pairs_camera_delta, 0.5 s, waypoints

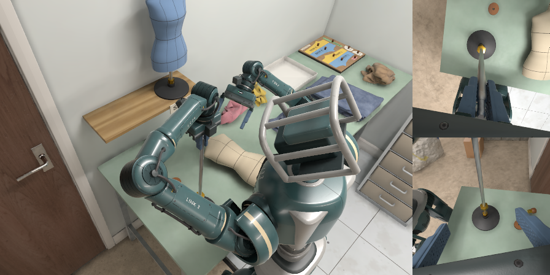R 85 -66 1144, -43 90 2, -88 -42 23, 100. L -14 21 1006, -4 68 74, 73 -48 48, 14. Base. Camera 1201, 4 -68 -74

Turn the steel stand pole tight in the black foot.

R: position x=+0 y=+0 z=+0 | L: position x=+0 y=+2 z=+2 rotation rx=-2.9 ry=+41.4 rz=+44.4 grip=-14 | base forward=+0 left=+0 turn_left=+0.0
